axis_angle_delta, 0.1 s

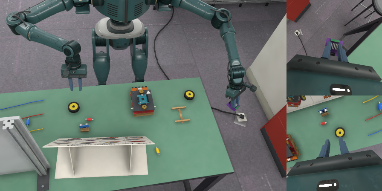R 445 -273 157, 32 -4 -95, -10 -100 1, 29. L 580 538 81, 33 21 -92, 53 -85 -1, 21. Base. Camera 1193 -172 1194, -53 17 -83, 17 98 9

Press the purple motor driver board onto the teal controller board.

right position: 0.0 0.0 0.0
left position: -0.6 -3.8 0.4; rotation: -0.15 0.13 -0.98 2.5; gripper: 0.0
base: 0.0 0.0 0.0
